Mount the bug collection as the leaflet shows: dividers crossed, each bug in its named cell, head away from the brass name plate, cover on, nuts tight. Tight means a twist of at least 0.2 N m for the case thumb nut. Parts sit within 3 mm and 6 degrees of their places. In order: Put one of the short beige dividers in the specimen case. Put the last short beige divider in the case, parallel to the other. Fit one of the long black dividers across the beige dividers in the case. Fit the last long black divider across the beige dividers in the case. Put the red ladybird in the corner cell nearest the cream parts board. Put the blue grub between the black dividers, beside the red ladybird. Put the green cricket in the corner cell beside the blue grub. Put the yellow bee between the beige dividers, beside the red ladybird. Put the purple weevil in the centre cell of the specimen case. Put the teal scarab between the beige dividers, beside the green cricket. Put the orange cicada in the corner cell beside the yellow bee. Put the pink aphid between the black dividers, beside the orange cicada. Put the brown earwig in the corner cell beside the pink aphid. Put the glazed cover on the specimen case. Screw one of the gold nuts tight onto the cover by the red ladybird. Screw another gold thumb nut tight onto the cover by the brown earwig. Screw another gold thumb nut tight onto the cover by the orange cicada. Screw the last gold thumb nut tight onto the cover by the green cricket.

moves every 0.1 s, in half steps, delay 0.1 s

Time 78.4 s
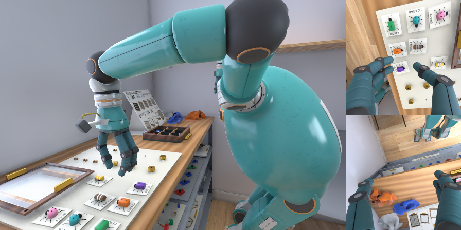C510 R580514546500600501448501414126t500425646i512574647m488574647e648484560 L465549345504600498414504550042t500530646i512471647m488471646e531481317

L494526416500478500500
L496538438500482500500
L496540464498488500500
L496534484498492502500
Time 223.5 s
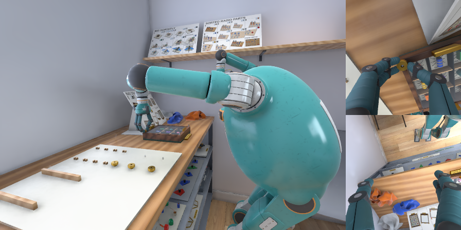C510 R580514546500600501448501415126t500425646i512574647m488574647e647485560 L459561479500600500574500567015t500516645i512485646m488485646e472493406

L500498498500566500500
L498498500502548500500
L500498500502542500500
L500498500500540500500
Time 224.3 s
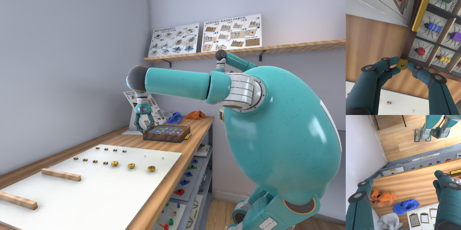C510 R580514546500600501448501414126t500425646i512574647m488574647e647485560 L459561478500600500600500491014t500516644i512484646m488487646e472495405

L500498502502514500500
L500498502502516500500
L500498502500516500500
L500498502500514500500
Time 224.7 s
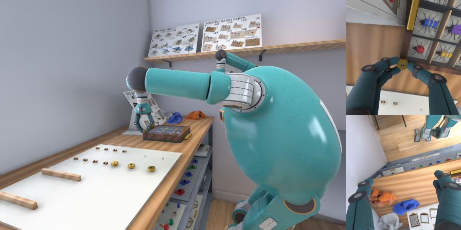C510 R580514546500600501448501414126t500425646i512574647m488574647e647485560 L459561478500600500598500479014t500516644i512483646m488487646e472495405

L500498504500514500500
L500500500500498500500
hold
hold
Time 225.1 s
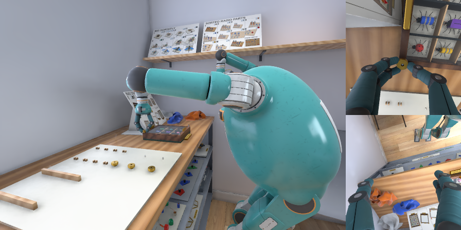C510 R580514546500600501448501414126t500425646i512574647m488574647e647485560 L459561478500600500597500474014t500516644i512483647m488487646e472495405

hold
hold
Lt500479490i500519493m500515494
Lt500494498i500506499m500504499
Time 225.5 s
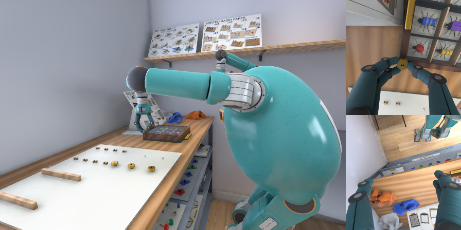C510 R580514546500600501448501415126t500425646i512574647m488574647e647485560 L459561478500600500597500476014t500516645i512483647m488487646e471495405

Lt500501500i500499500m500499500
Lt500502500i500498500m500498500
Lt500503499i500497499m500497499
Lt500504500i500496500m500495500
Lt500507500i500494499m500490500
Lt500505501i500496500m500490500
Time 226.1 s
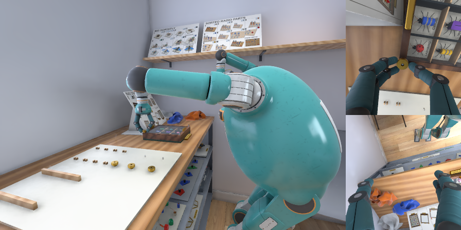C510 R580514546500600501448501414126t500425646i512574647m488574647e647485560 L459561478500600500597500476021t500520644i512480647m488484646e472495405

Lm500494500
L500500500m500498500
hold
L500498500
hold
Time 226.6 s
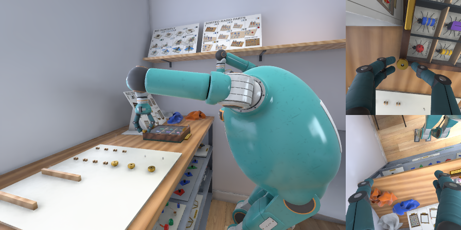C510 R580514546500600501448501415126t500425646i512574647m488574647e647485560 L459561478500600500597500475033t500526645i512475647m488475646e472495405

L500494500
L500490500
L502476496
L503464488500496500500
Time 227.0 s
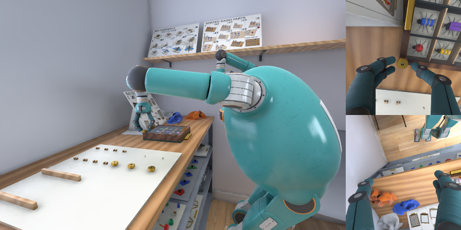C510 R580514546500600501448501415126t500425646i512574647m488574647e647485560 L459559478500600500597500475033t500526645i512475647m488475646e472495405

L507456469500482500500
L513458446500464500500
L518468422500448500500
L523482405500438498500
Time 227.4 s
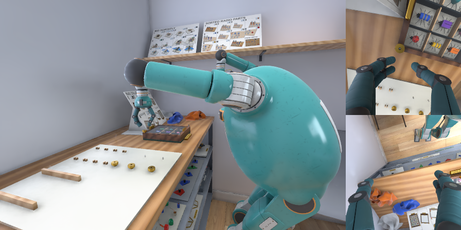C510 R580514546500600501448501414126t500425646i512574647m488574647e647485560 L461550469499600500600501494033t500526645i512475647m488475646e472490398

L524494397500434498500
L523500393500432498500e516484398
L523502393498430498500e528482395
L524500395500430498500
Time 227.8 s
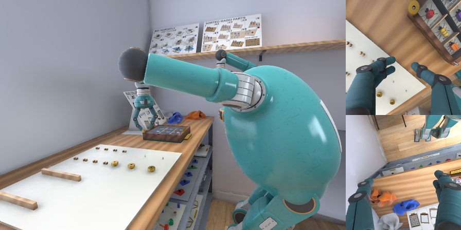C510 R580514546500600501448501415126t500425646i512574647m488574647e648484560 L466548447500600500590500543033t500526645i512475647m488475646e474486375

L526502395500432498500
L524498395500432498500
L524500395498432498500
L524500395498432498500
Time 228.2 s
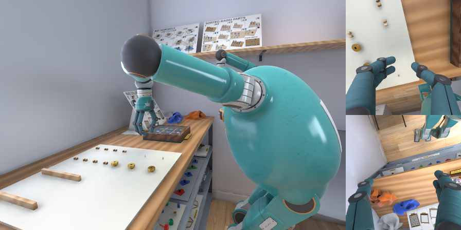C510 R580514546500600501448501414126t500425646i512574647m488574647e647485560 L471549424500600501557499583033t500526645i512475647m488475646e483484352

L524500395500432498500
L526502395500432498500
L524510397498432498500
L521520405498436498500e584512435
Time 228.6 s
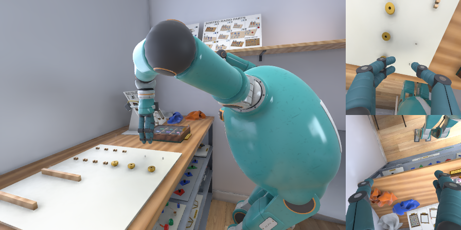C510 R580514546500600501448501414126t500425646i512574647m488574647e647485560 L477549401500600501508499600033t500526645i512475647m488475646e500484332

L517534426500446500500e572510453
L511544451500456500500
L505542473498468500500
L501534490498480500500
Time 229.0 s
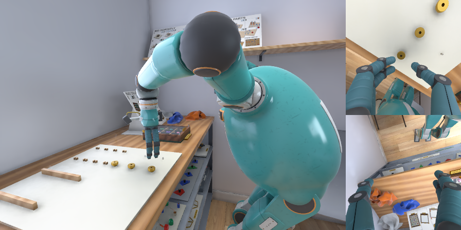C510 R580514546500600501448501415126t500425646i512574647m488574647e647485560 L480557386500600501470499595033t500526645i512475647m488475646e515486321

L500518498
L500504500500498500500
hold
hold
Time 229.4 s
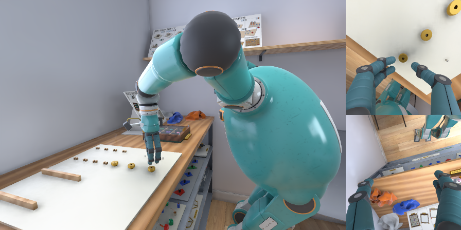C510 R580514546500600501448501415126t500425646i512574647m488574647e647485560 L480560385500600500464500593033t500526645i512475647m488475646e515485321

L496520500
L494538501
L496542500
L498534500
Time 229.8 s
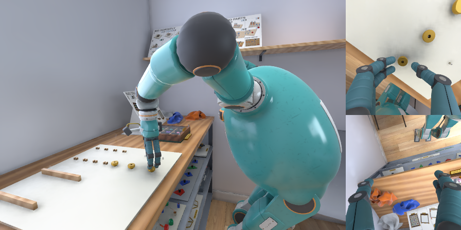C510 R580514546500600501448501414126t500425646i512574647m488574647e647485560 L480565386500600500464500593033t500526645i512475647m488475646e514485322

L500520498
hold
L500500500
hold
Lt500496500i500504500m500503500
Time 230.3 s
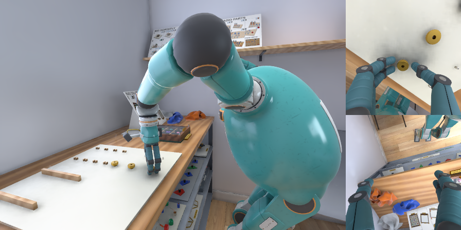C510 R580514546500600501448501414126t500425646i512574647m488574647e647485560 L480569385500600500464500593033t500526645i512475647m488475646e512485323

Lt500495500i500505500m500504500
L500500500500498500500t500495500i500505500m500504500
Lt500495500i500505500m500504500
L500500500500502500500t500495500i500505500m500504500
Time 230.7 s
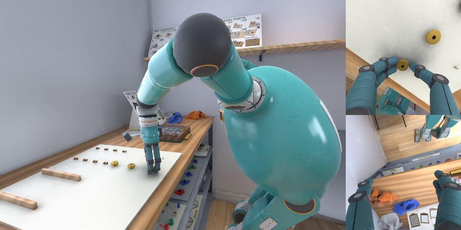C510 R580514546500600501448501414126t500425646i512574647m488574647e647485560 L480569385500600500463500593024t500521645i512480647m488479646e512485323

Lt500495500i500505500m500504500
Lt500501500i500501500m500504501
L500496500t500499499i500501499m500499500
L500492500t500493498i500506498m500503499
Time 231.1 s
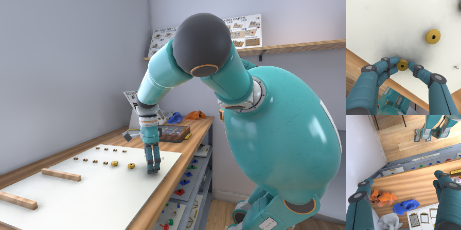C510 R580514546500600501448501414126t500425646i512574647m488574647e647485560 L480569385500600500464500593019t500518646i512482647m488482647e512485323

L500482500t500486495i500509497m500507497
L500474500t500484494i500513496m500511496
L500472500m500511496
L500476500i500513495
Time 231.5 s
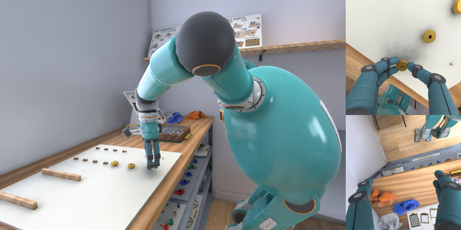C510 R580514546500600501448501415126t500425646i512574647m488574647e647485560 L480564385500600500464500593016t500516645i512483647m488482646e514485322

L500486500m500511496
hold
hold
hold
L500480504500494500500
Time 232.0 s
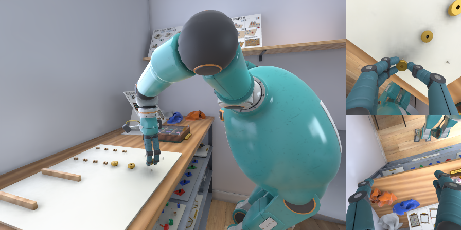C510 R580514546500600501448501415126t500425646i512574647m488574647e647485560 L480562385500600500464500593016t500516645i512484646m488482646e515485322

L503460510500488500500
L509448525500480500500
L517448547500472498500
L525460572500466498500
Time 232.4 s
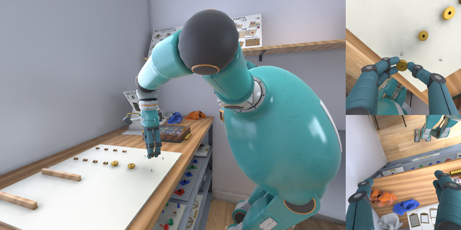C510 R580514546500600501448501414126t500425646i512574647m488574647e647485560 L480555388499600500456499590016t500516645i512484646m488482646e514485322

L531476593500460498500
L532490603500456498500
L535498607500456500500e408492588
L535500607500456500500e416486601
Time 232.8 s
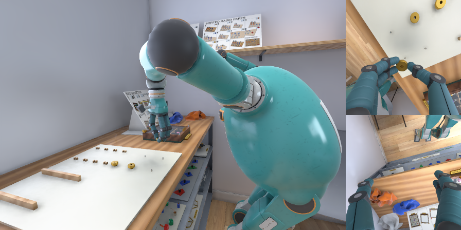C510 R580514546500600501448501415126t500425646i512574647m488574647e647485560 L486549407500600500432500573016t500516645i512484646m488482646e498484333

L535498607500454500500
L535500607500454498500
L535500607502454500500
L535500607502456500500
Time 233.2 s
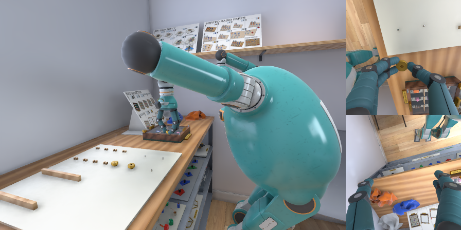C510 R580514546500600501448501414126t500425646i512574647m488574647e647485560 L494548431500600499412500547016t500516645i512484646m488482646e481482358

L537500609502456500500e473488627
L537500607500454500500e486482626
L535498607500454500500
L535498607502456500500
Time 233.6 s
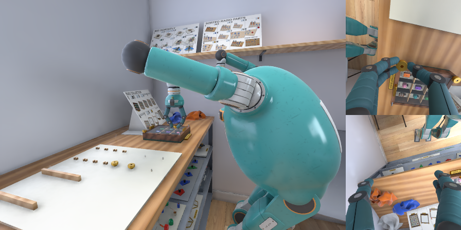C510 R580514546500600501448501414126t500425646i512574647m488574647e647485560 L502549454500600499401500515016t500516645i512484646m488482646e475479386

L535500607502456498500
L535500607502456498500
L535500607502456500500
L535502605500456500500
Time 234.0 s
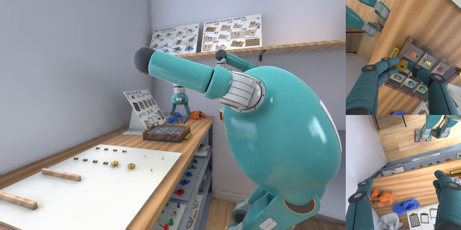C510 R580514546500600501448501415126t500425646i512574647m488574647e647485560 L509549478501600499402500482016t500516645i512484646m488482646e477478412

L534504603500456500500e548496598
L531514593502460502500
L526522580502466502500
L515530551502476500500
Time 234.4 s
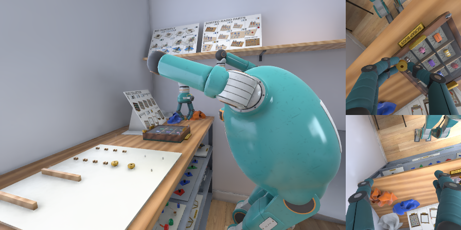C510 R580514546500600501448501415126t500425646i512574647m488574647e647485560 L517550500500600499413500451016t500516645i512484646m488482646e487478433

L506530523502486500500
L501518506502494500500
L500506500
hold
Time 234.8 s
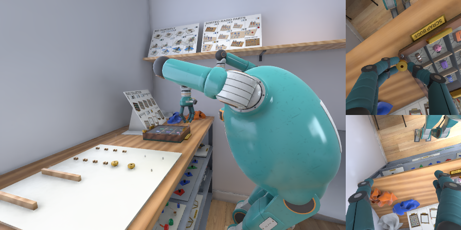C510 R580514546500600501448501414126t500425646i512574647m488574647e647485560 L519556507500600499420500440016t500516645i512484646m488482646e491482440

hold
hold
L502502498
L503502494
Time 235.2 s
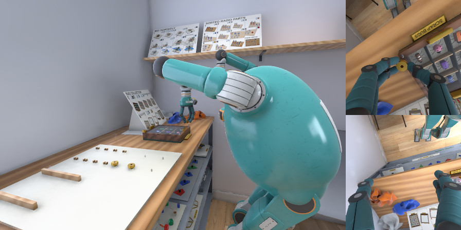C510 R580514546500600501448501414126t500425646i512574647m488574647e647485560 L519556507500600500420500441016t500516645i512484646m488482646e491482440

L505504491
L505504491
L505504491
L505504493
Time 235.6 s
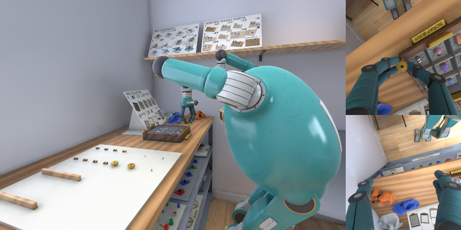C510 R580514546500600501448501415126t500425646i512574647m488574647e647485560 L520557506500600500419500441016t500516645i512484646m488482646e490482439

L504504496
L502506498
L500508500
L500510500
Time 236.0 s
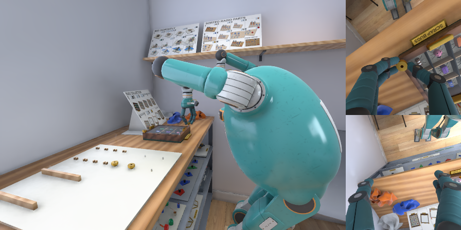C510 R580514546500600501448501415126t500425646i512574647m488574647e647485560 L521558505500600500420500441016t500516645i512484646m488482646e490482439

L500510500
L500510500
L498506500
L498504500
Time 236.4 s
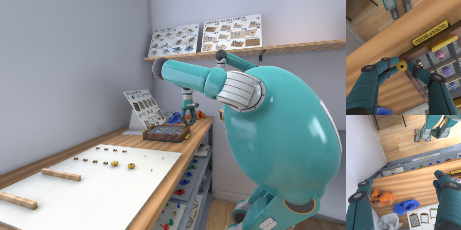C510 R580514546500600501448501415126t500425646i512574647m488574647e647485560 L521560505500600500419500441016t500516645i512484646m488482646e490483439

L500500500
hold
L498500500
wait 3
L498500500500510500500
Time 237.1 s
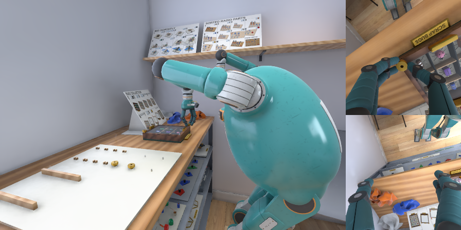C510 R580514546500600501448501415126t500425646i512574647m488574647e647485560 L521560505500600500419500441016t500516645i512484646m488482646e490483439

L498500500500528500500
L498500502500560500500
L498500502500590500500
L498500502500602500500
